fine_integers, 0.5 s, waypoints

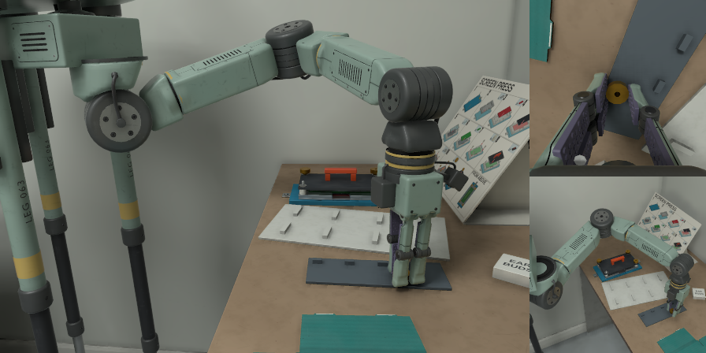R 736 -43 27, 0 0 -100, -55 83 0, 23. Base. Camera 762 -627 339, -36 89 -29, 93 36 -4
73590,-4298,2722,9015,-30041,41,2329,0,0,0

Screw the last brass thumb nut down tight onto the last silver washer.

72469,-2940,4170,10741,-29470,39,1546,3,-4,2
